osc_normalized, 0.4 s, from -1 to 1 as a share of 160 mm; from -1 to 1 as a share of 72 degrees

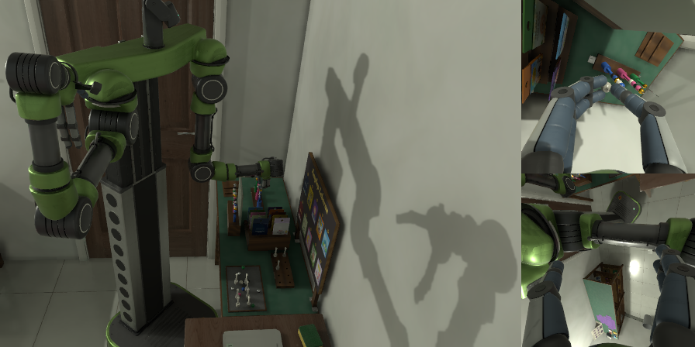R 189 -405 1668, -23 36 -90, 56 -71 -43, 126, tips 0 -75 146, 12 74 147, -12 74 147. L 167 544 935, -24 21 -95, -83 45 31, 5, tips 0 12 146, 12 -10 147, -12 -11 146. Base. Camera 1021 -939 2165, -42 71 -56, 83 55 9

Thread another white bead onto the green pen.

[0.001, 0.003, 0.001, 0.000, 0.000, 0.000, -1.00, 0.000, 0.000, 0.000, 0.000, 0.000, 0.000, 0.000, 0.000, 0.000, -0.396, 0.579, -0.045, -0.088, -0.135, 0.109, 1.00, 0.000, 0.000, 0.000, 0.000, 0.000, 0.000, 0.000, 0.000, 0.000, 0.000, 0.000, 0.000]
